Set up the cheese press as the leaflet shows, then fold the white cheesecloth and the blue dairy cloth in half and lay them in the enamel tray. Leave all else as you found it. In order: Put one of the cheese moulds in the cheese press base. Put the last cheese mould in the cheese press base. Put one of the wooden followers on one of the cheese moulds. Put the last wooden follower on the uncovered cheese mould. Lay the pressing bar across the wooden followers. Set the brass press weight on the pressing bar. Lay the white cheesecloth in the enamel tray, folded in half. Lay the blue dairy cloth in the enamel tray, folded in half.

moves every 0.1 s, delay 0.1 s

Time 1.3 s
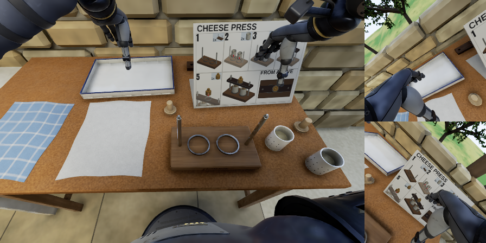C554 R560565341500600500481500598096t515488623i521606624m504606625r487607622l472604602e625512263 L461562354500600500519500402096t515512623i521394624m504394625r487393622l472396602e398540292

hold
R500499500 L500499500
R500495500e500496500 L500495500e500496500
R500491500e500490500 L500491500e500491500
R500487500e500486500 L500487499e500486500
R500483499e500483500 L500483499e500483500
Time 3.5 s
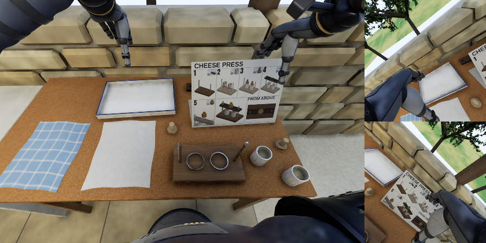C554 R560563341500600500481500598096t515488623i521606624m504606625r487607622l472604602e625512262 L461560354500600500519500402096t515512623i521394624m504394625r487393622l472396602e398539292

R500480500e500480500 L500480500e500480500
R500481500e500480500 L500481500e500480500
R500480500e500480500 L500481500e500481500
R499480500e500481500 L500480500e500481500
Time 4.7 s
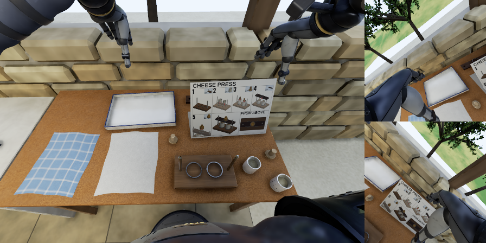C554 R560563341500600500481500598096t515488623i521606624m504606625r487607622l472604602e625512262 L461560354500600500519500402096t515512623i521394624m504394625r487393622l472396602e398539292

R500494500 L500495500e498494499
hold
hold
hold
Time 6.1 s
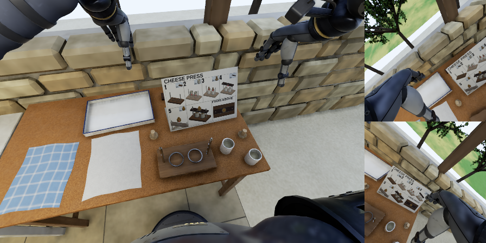C554 R560565341500600500481500598096t515488623i521606624m504606625r487607622l472604602e625513262 L461562354500600500519500402096t515512623i521394624m504394625r487393622l472396602e398540293

L496501501 B466502443
B472501454
B480501467
R498500503 L498501502 B489501482
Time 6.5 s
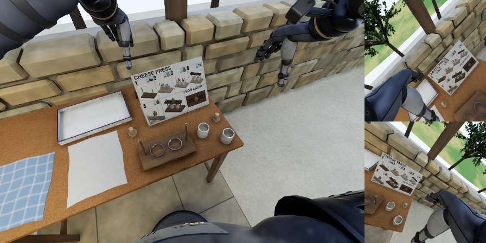C554 R560564341500600500481500598096t515488623i521606624m504606625r487607622l472604602e625513263 L461561354500600500519500402096t515512623i521394624m504394625r487393622l472396602e398540293

R497501504 L497502504
R496501505 L495502505
hold
hold
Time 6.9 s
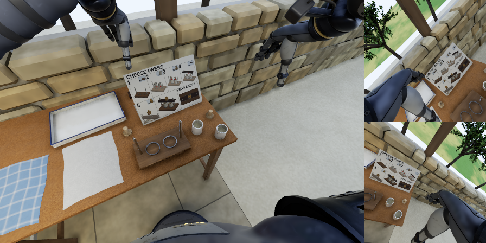C554 R560564341500600500481500598096t515488623i521606624m504606625r487607622l472604602e625512263 L461561354500600500519500402096t515512623i521394624m504394625r487393622l472396602e398540293

hold
R502499497
hold
hold
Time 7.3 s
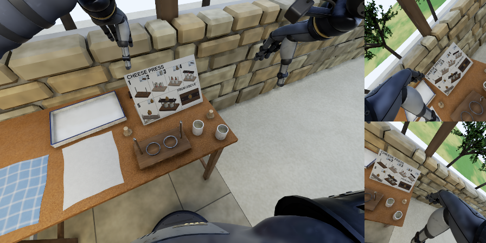C554 R560564341500600500481500598096t515488623i521606624m504606625r487607622l472604602e625512263 L461561354500600500519500402096t515512623i521394624m504394625r487393622l472396602e398540293

hold
hold
B500500500
R504500500
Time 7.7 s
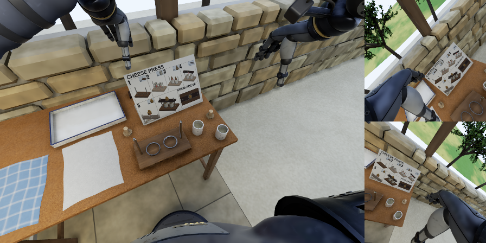C554 R560564341500600500481500598096t515488623i521606624m504606625r487607622l472604602e625512262 L461562354500600500519500402096t515512623i521394624m504394625r487393622l472396602e398540292

R510503502501501500500
R516505505502501499500e510518498
R520508508502501499500e512525499
R523513510502501499500e513531499
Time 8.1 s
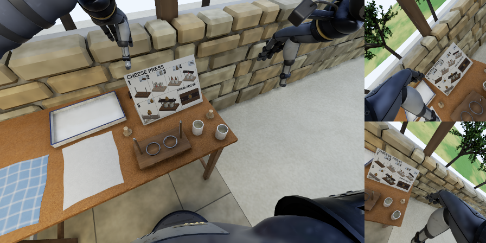C554 R563565342500600501482499598096t515488623i521606624m504606625r487607622l472604602e627516262 L461561354500600500519500402096t515512623i521394624m504394625r487393622l472396602e398539293

R525517510502501498500e513536500
R524521510502501498500e512543503
R521526511501500498500e510548506
R517530513501499497500e506550509
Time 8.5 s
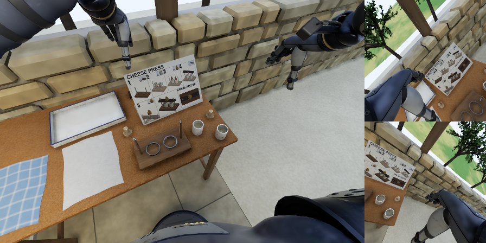C554 R574573347502600504484496599096t515488623i521606624m504606625r487607622l472604602e633533262 L461561354500600500519500402096t515512623i521394624m504394625r487393622l472396602e398539292

R510534514501498496500e501553513
R502536514500497496500e497554516
R494537513499496495500e491553520
R484534514500494495500
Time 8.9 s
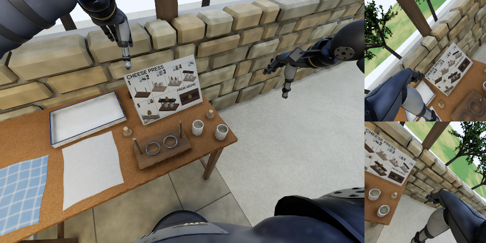C554 R579588353507600505481497598096t515488623i521606624m504606625r487607622l472604602e634556268 L461562354500600500519500402096t515512623i521394624m504394625r487393622l472396602e398540292

R477531514500493495500
R473527513500492494500
R470521512501492494500
R469517510502493494500e475530524
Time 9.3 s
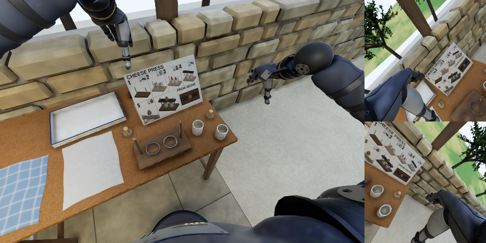C554 R571602359514599505470499595096t515488623i521606624m504606625r487607622l472604602e626576279 L461561354500600500519500402096t515512623i521394624m504394625r487393622l472396602e398540292

R470512508502493495500e476526521
R473508507501493496500
R479505505501495496500
R485504503501497497500
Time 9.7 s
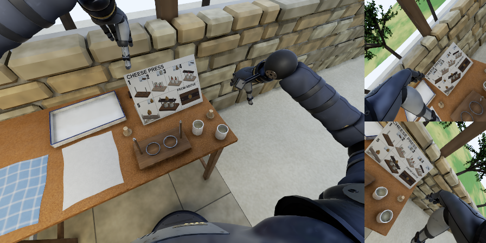C554 R558607363521597509460500592096t515488623i521606624m504606625r487607622l472604602e616587288 L461561354500600500519500402096t515512623i521394624m504394625r487393622l472396602e398539292

R492502501501498499500
R497500500
hold
hold
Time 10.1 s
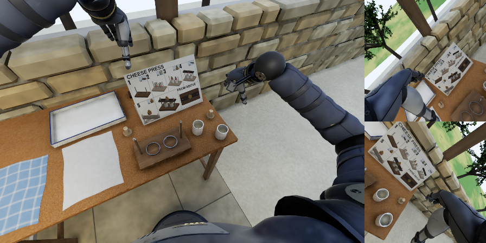C554 R554608364524597511457500590096t515488623i521606624m504606625r487607622l472604602e613589291 L461561354500600500519500402096t515512623i521394624m504394625r487393622l472396602e398539292

hold
R496507501t500505501i500496501m500495500r500495500l500497502
R491516501t500512501i500488501m500488500r500488500l500491505
R484526502t500508501i500493501m500488500r500489500
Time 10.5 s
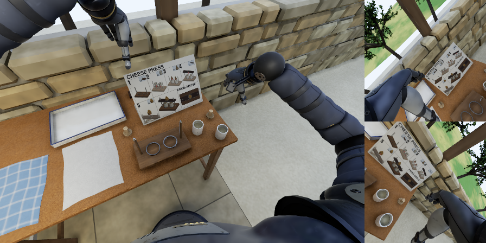C554 R553609364523597511457500590096t515488623i521605624m504606625r487606622l472604602e612590291 L461561354500600500519500402096t515512623i521394624m504394625r487393622l472396602e398539292

R480534503t500505500i500496500m500495500r500495500l500497502
R477539503t500506501i500498500m500499500r500498500l501498501
R476541503t501523501i500488501m500495500
R476541503t500505500i500499500m500498500
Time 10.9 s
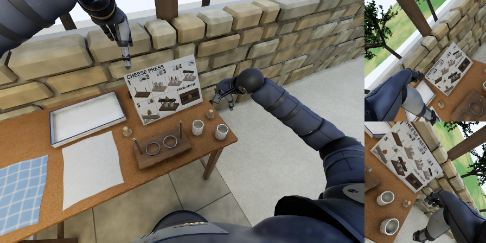C554 R545624365523597511457500590081t515499625i521595626m504595625r488595622l472596607e606597291 L461561354500600500519500402096t515512623i521394624m504394625r487393622l472396602e398539292

R476541504t501517499i500492501m500494500
R476541503t499488499i500504499m500502500
R476541503
R477540503m500503500
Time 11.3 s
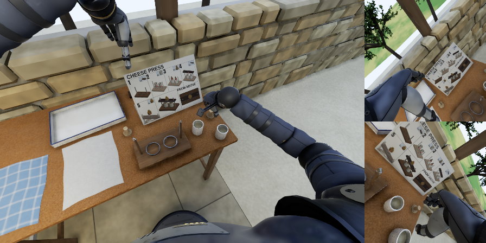C554 R534642367523597511457500590061t516514625i521588626m504590625r488594622l473595607e597606291 L461561354500600500519500402096t515512623i521394624m504394625r487393622l472396602e398539292

R478538503
R481532502
R485525502
R490518501
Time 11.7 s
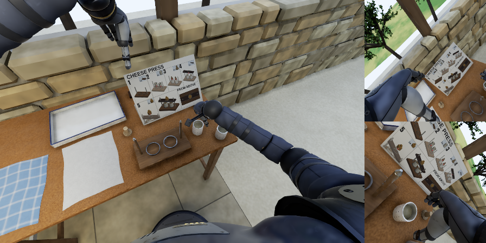C554 R525659368523597511457500590078t514500625i521593625m504593625r488594622l473595607e587613291 L461561354500600500519500402096t515512623i521394624m504394625r487393622l472396602e398539292

R493511501
R497505500
R499501500
hold
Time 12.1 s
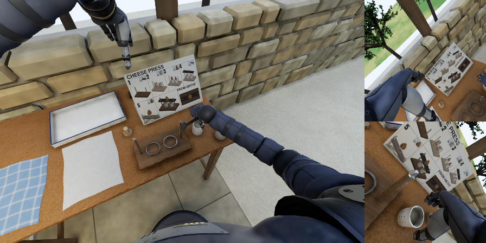C554 R521665369523597511457500590078t515500625i521593625m504593625r488594622l473595607e583615291 L461561354500600500519500402096t515512623i521394624m504394625r487393622l472396602e398539292

R500500500
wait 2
R500507499
R500514499
R500518499
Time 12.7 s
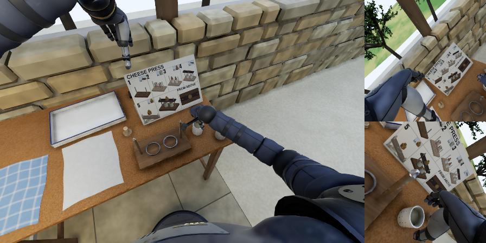C554 R521665369523597511457500590078t515500625i521593625m504593625r488594622l473595607e583615290 L461561354500600500519500402096t515512623i521394624m504394625r487393622l472396602e398539292

R500518499
R500515498
R500511499
hold
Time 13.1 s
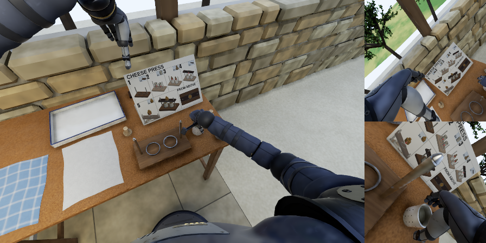C554 R521673368523597511457500590078t515500625i521593625m504593625r488594622l473595607e581617288 L461561354500600500519500402096t515512623i521394624m504394625r487393622l472396602e398539292

R500501500
hold
Rt500507500i500491500m500492500r500492500l500493502
Rt500511500i500488500m500488500r500488500l500489502
Rt500511500i500488500m500488500r500488500l500489501
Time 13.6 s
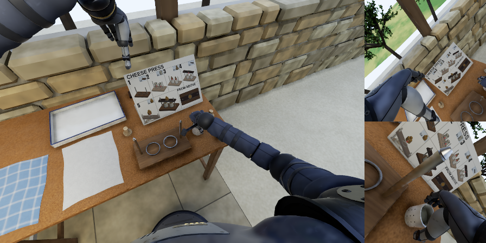C554 R521675368523597511457500590077t515501625i521593625m504593625r488594622l473595607e581618288 L461561354500600500519500402096t515512623i521394624m504394625r487393622l472396602e398539292

Rt500510500i500488500m500488500r500488500l500488500
Rt500510500i500497500m500490500r500489500l500495500
Rt501503500m500500499r500496500l500497500
R501500499t501512499i500496500m500500499
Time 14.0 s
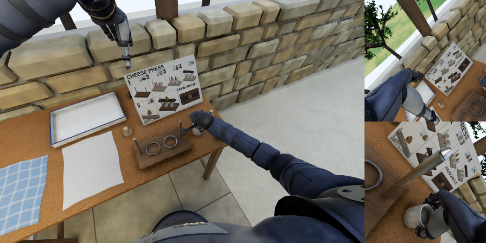C554 R521675369523597511457500590054t515510625i521579626m504579626r488576622l473578609e581618288 L461561354500600500519500402096t515512623i521394624m504394625r487393622l472396602e398539292

Rt501519497i500491499m500497498
Rt501519498i499490499m500494499
Rt501520497i499486498m500491499r500498500l500498500
Rr500497500l500497500
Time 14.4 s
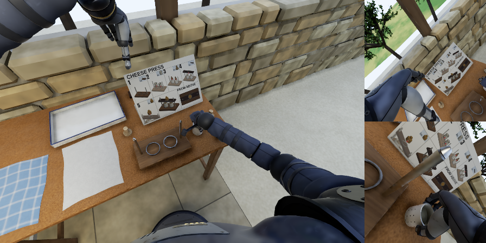C554 R521675368523597511457500590053t515513625i521580626m504581625r488576622l473578609e581618288 L461561354500600500519500402096t515512623i521394624m504394625r487393622l472396602e398539292

hold
hold
R499490500
R497479500
R488468501
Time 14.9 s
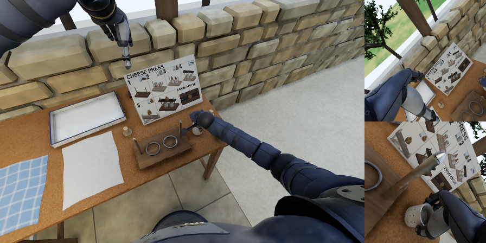C554 R521673368523597511457500590052t515513625i521580625m503580626r488574622l473575609e581617288 L461561354500600500519500402096t515512623i521394624m504394625r487393622l472396602e398539292

R478461500t499520496r500497499e490493514
R471457500e484492518
R469457500e480493519
R468457500e476493519
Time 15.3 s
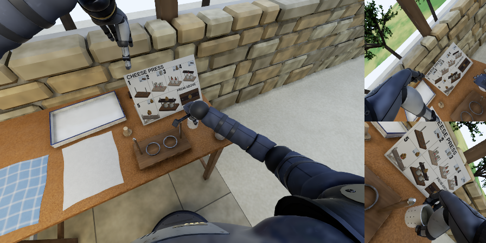C554 R511656368523597511457500590052t515513624i521579625m503580626r487573621l473575609e577615294 L461561354500600500519500402096t515512623i521394624m504394625r487393622l472396602e398539292

R468460500e473492518
R463475500e468494515
R459494500e463497510
R457513500e463500504
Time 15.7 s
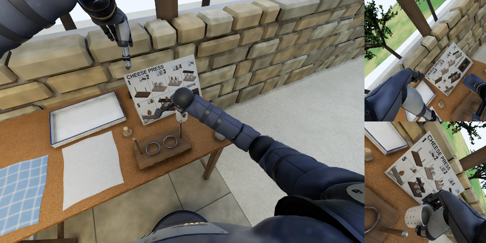C554 R495642369523597511457500590052t515512624i521578625m503580626r487573621l473575609e565612301 L461561354500600500519500402096t515512623i521394624m504394625r487393622l472396602e398539292

R459526499
R464532491
R473531481
R492523468
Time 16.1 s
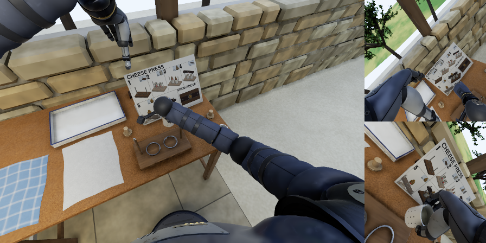C554 R480652367524597511457501590052t515512624i521578625m503580626r487573621l473575609e550613301 L461562354500600500519500402096t515512623i521394624m504394625r487393622l472396602e398539292

R509513458
R516507460
R515506468
R510508481e514505491
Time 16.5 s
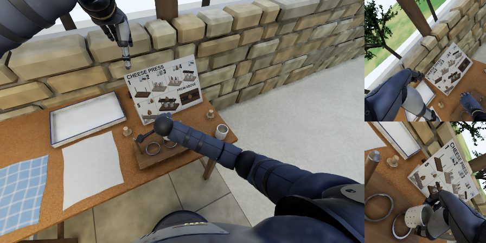C554 R481659350523597512457500590052t515512624i521578625m503580626r487573621l473575609e554620292 L461561354500600500519500402096t515512623i521394624m504394625r487393622l472396602e398540293

R504510492
R500506498
R500502499t499521497m501492498
hold
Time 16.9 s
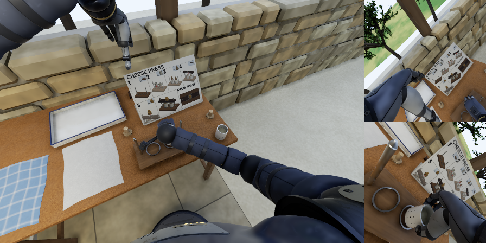C554 R483663346523597511457500590052t515512624i521578625m503580626r487573621l473575609e558622289 L461562354500600500519500402096t515512623i521394624m504394625r487393622l472396602e398540292

hold
hold
hold
hold
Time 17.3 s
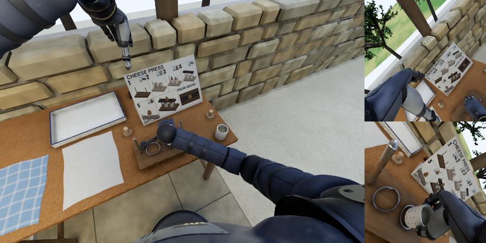C554 R483663346523597511457500590052t514512624i521578625m504579626r487573621l473575609e558622289 L461562354500600500519500402096t515512623i521394624m504394625r487393622l472396602e398540292

R499503500
R498507500
R499509499
R500508499
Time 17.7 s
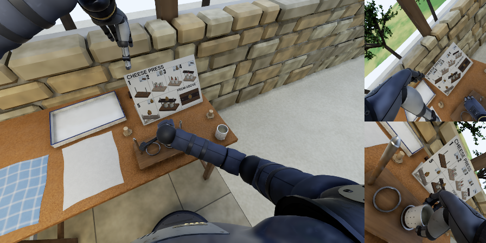C554 R483665346523597511457500590052t514512624i521578625m504579626r487573621l473575609e558622289 L461562354500600500519500402096t515512623i521394624m504394625r487393622l472396602e398540292

R500507499
R500505500
hold
hold
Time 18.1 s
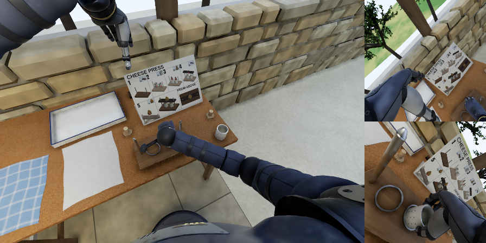C554 R483668346523597511457500590052t514512624i521578625m504579625r487573621l473575609e557623288 L461562354500600500519500402096t515512623i521394624m504394625r487393622l472396602e398540292

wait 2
R500501500t500511499i500495499m500496499r500499500
Rt500501500i500500501m500500501r500500501
Rt500499500i500502500m500502500r500502500l500502500
Rt500498500i500503500m500503500r500503500l500503500
Rt500497500i500504500m500504500r500504499l500505500
Rt500493500i500508500m500507500r500512500l500511500
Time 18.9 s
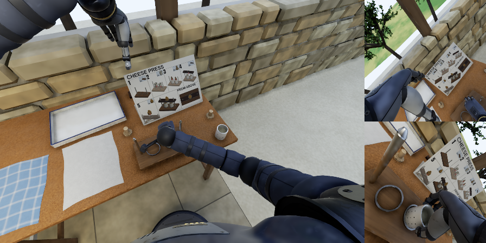C554 R483668346523597511457500590056t514510624i521580625m504581626r487575622l473576609e557623288 L461562354500600500519500402096t515512623i521394624m504394625r487393622l472396602e398540292

R500500500t501493500i500509500m500508500r500515500l500515499
hold
Rt501498500
hold
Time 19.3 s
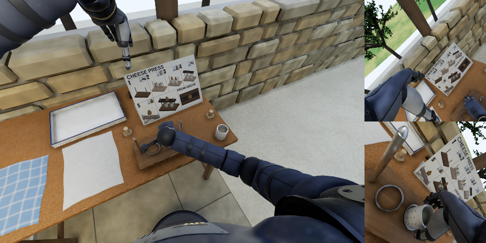C554 R483668346523597511457500590072t514503624i521590626m504590626r487590622l472592608e557623288 L461562354500600500519500402096t515512623i521394624m504394625r487393622l472396602e398540292

hold
Rt500501500
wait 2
R500490500
R503479501t500498500i500503500m500503500r501503500l500502499
R513471503500500501500
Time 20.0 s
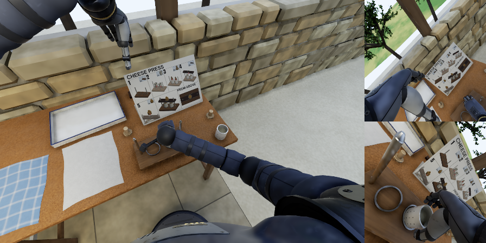C554 R483665346523597511457500590073t515503624i521590626m504590626r487591622l472593608e557623288 L461562354500600500519500402096t515512623i521394624m504394625r487393622l472396602e398540292

R525468505499500502500t500498500r500502500
R536469508498500503500
R542472509498500504500e539489505
R544473509498500504500
